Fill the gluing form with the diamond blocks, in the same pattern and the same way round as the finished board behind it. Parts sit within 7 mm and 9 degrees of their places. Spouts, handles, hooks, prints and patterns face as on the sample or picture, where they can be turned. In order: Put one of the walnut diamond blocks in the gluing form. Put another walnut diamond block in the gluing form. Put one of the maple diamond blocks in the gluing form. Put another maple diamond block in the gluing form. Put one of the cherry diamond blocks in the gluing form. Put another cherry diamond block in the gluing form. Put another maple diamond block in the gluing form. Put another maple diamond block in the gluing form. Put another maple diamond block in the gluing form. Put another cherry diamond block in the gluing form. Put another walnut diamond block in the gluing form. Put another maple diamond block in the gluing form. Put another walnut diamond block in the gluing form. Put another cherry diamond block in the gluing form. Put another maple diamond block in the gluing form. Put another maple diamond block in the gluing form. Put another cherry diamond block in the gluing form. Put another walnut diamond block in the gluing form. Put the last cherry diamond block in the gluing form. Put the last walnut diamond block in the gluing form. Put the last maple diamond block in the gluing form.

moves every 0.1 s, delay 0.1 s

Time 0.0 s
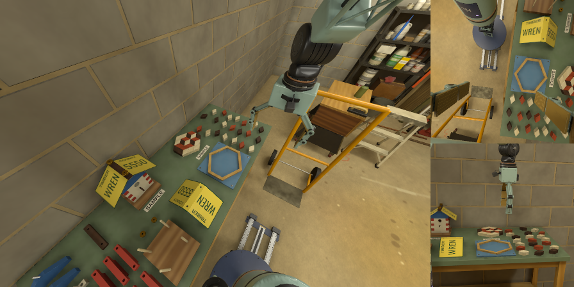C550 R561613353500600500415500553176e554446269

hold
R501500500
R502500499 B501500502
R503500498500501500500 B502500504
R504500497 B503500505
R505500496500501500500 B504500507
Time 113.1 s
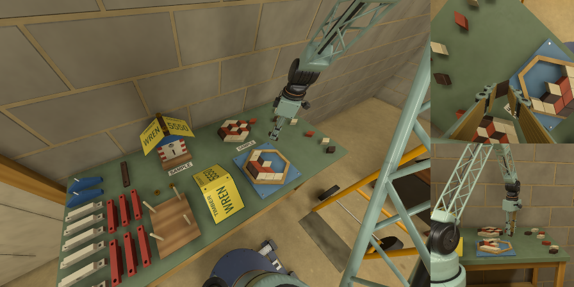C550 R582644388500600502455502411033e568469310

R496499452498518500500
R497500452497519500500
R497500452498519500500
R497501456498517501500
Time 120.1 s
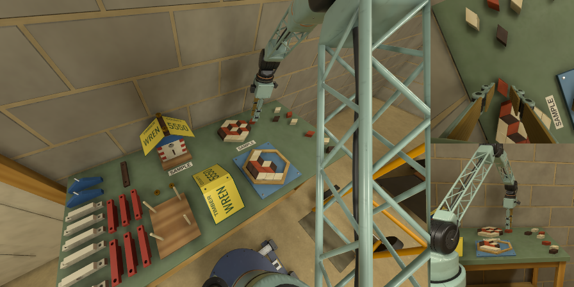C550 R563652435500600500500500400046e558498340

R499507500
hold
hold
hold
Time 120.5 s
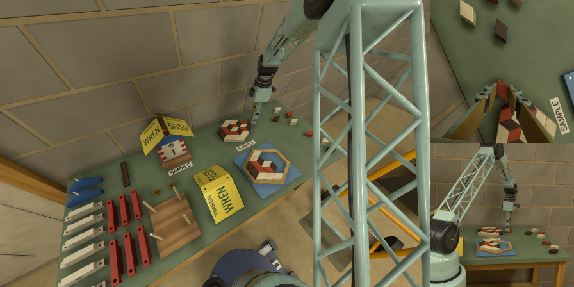C550 R563657435500600500499500400033e558500342

hold
R500500500500500500490
R500499500
R500491500
R501483499
R501477494500502500500
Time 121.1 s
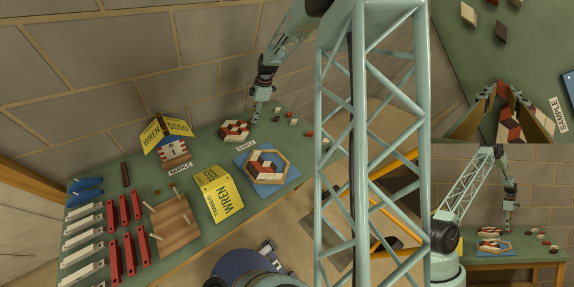C550 R563655435500600500499500400033e557499341

R501478487500505500500
R502481477500509500500
R503486468499513500500
R503492460499516501500
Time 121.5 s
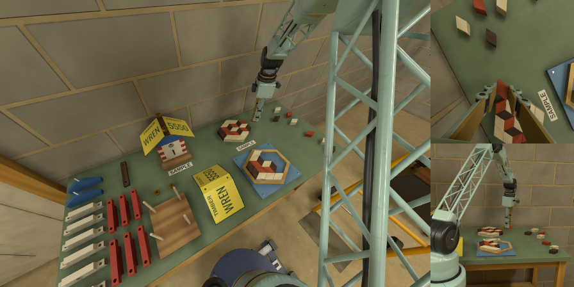C550 R564646427500600502488502401033e558491334

R503496456498518501500
R504498454498519500500
R505499453498519500500
R505499453498518500500
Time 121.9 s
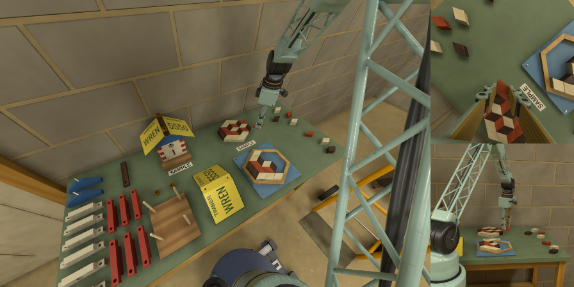C550 R565644408500600502462502408033e558479323

R504500454498518500500
R503501453497519500500
R504500453498519500500
R504500454498519501500
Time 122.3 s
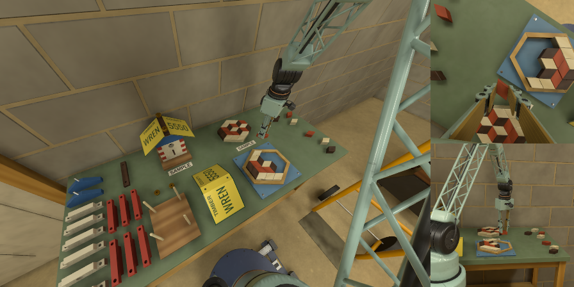C550 R567644387500600502437502422033e559470312

R504500454498518501500
R504500457498517500500
R503501462498515500500
R502502471497512500500
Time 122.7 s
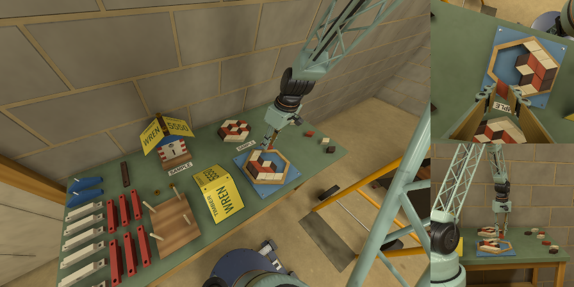C550 R569644368500600503418502442033e561463302

R502502479497509500500
R501502487498505500500
R501502494499502500500
R500501498
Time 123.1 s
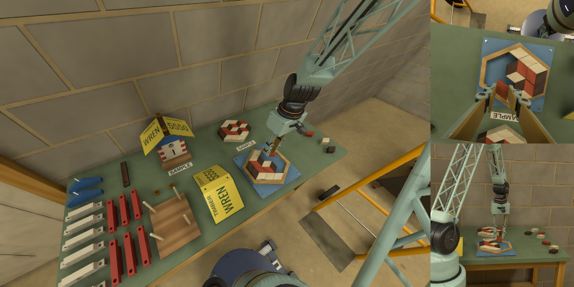C550 R569645360500600501412500452033e561460298

hold
R500500500
hold
hold
R500508500
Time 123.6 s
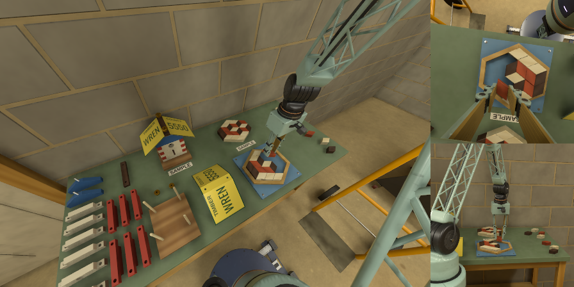C550 R569646359500600500412500452033e561460298

R500516500
R500519500
R500516499
R500511500
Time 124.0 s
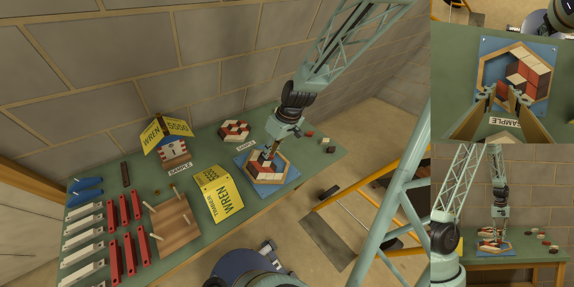C550 R569652359500600500412500452033e562463303

R500506500501501500510
R500501500501501500507
R500500500500500500500
R500500500
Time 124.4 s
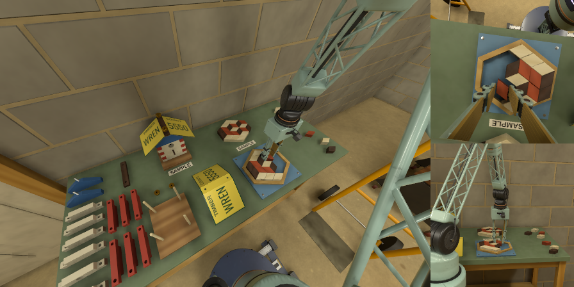C550 R569654359500600501412500453041e562465305

R500499500
R500492501
R502486501
R511491506
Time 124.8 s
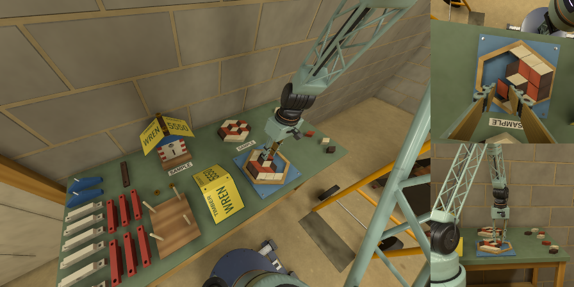C550 R569652360500600500412500453040e562464304

R519501510
R515506508
R504505502
R497503497
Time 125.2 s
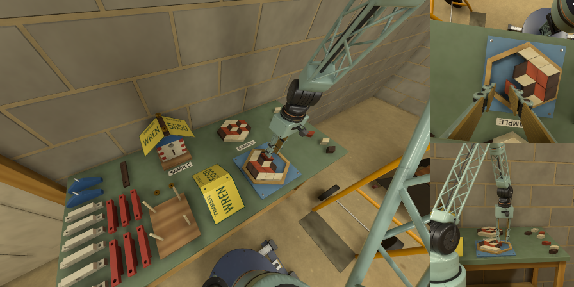C550 R575652362499600500412499453040e565465304

R494502493
R492502490
R491502489
R493503493
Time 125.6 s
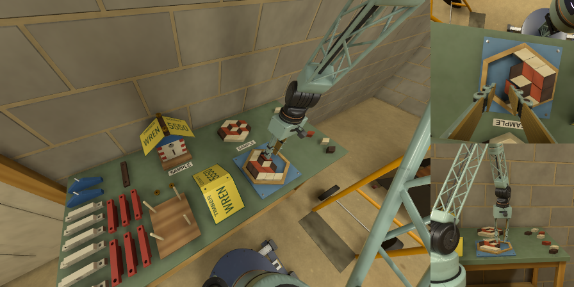C550 R572652360500600500412500453040e564464303

R497503497
hold
hold
R500495499
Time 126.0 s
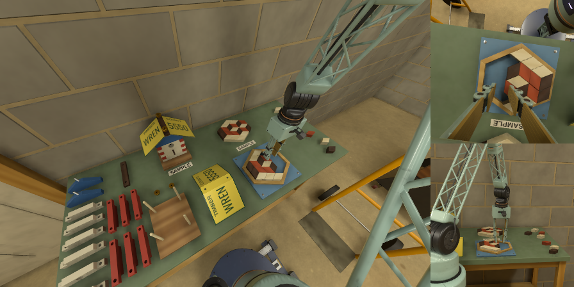C550 R571652358500600500412500453040e563463303

R501489500500499500506
R509489502500497500500
R519494507500494499500
R530497510500491500500
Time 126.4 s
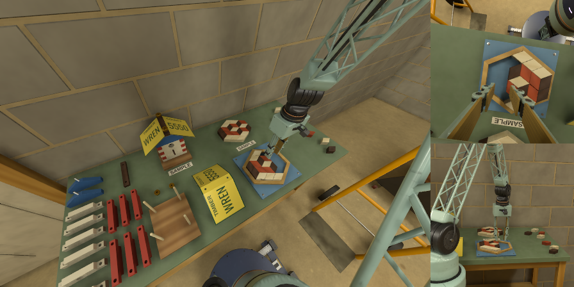C550 R574648359500600500414500450046e564462300

R539498513500488500500
R546500516500486500500
R547501516500485499500
R549501517501485498500
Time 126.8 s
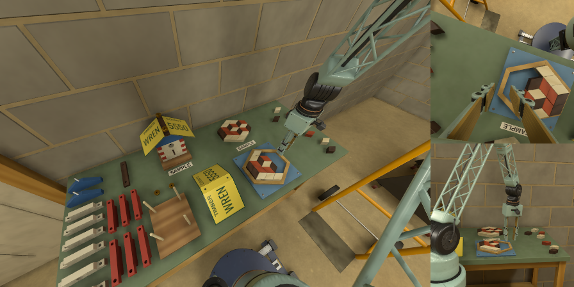C550 R589647364499600500423499436046e574464302

R549500517501485498500
R550500516501485498500
R550500517501485498500
R550500516501485498500
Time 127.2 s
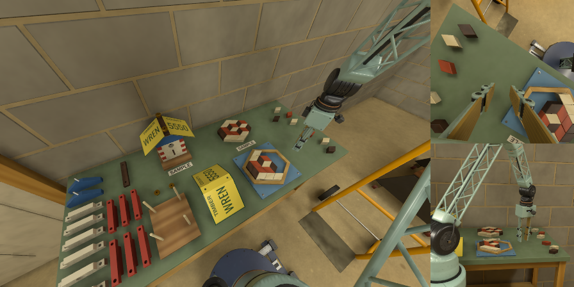C550 R613647372498600500442499419046e586469305

R549501517501485498500
R549501517501485498500
R549501517501485498500
R550501517501485498500
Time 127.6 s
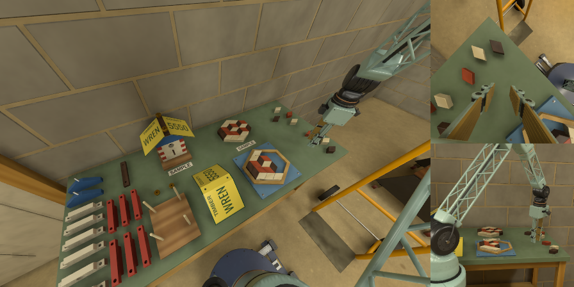C550 R635647379498600500462499407046e598475308

R549501517501485498500
R545504516501486498500
R540505514501488498500
R531506511501490498500
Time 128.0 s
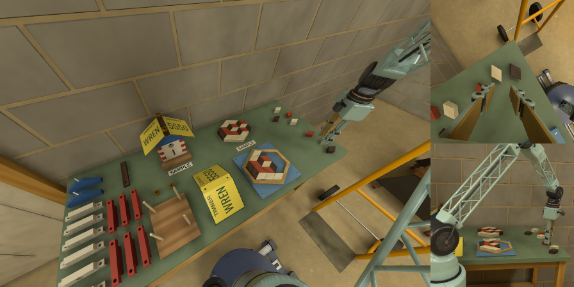C550 R655648386498600500484499401046e609484311

R523506508501493498500
R514505505501496498500
R507503503501498498500
R502502501
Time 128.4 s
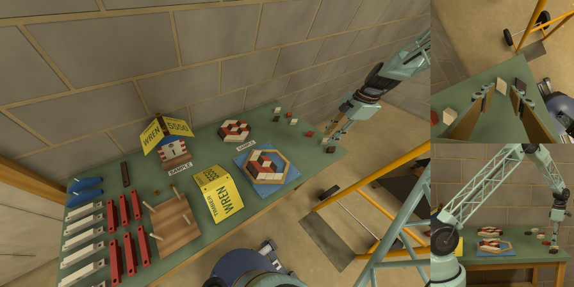C550 R664650389499600500493500400046e616489314

hold
hold
R500500500
hold
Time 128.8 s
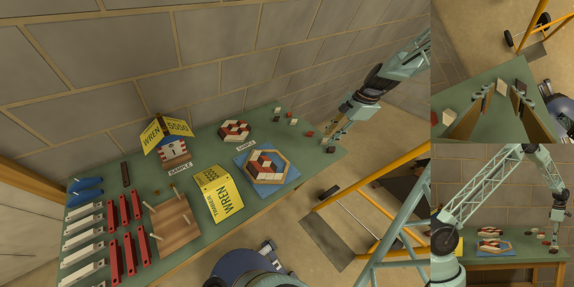C550 R664651390500600500493500400046e616489314

hold
R500511501
R500521502500500500479
R500519501
R500507500
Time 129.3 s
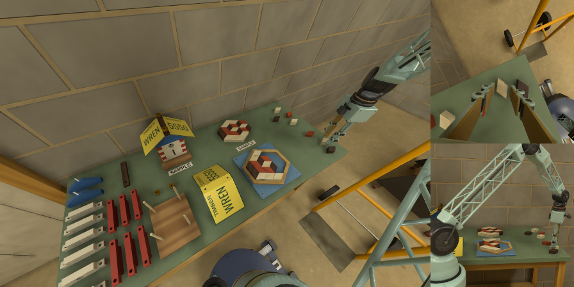C550 R664655390500600500493500400046e617492316

hold
hold
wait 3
R500499500
R500492500
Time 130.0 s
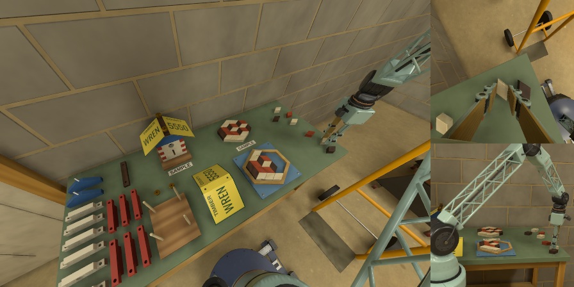C550 R664657390500600500493500400033e617493317

R499483500
R494477497
R488477492
R478481487499499500500
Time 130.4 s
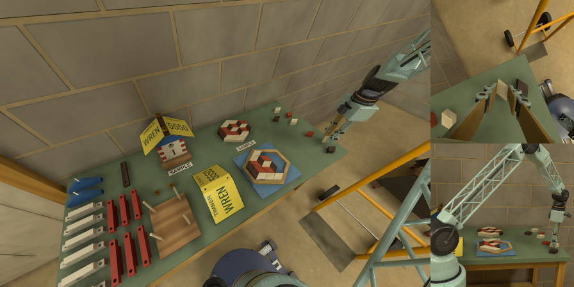C550 R663651389500600501493501400033e615489314

R470486482
R462492478
R458496475
R456498474499499501500
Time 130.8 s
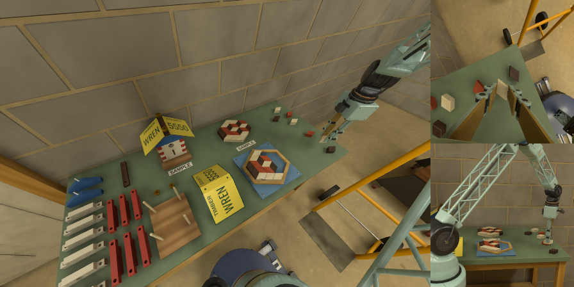C550 R651645382501600501494501400033e606479308

R456499474
R456500474
R456500474
R456500474
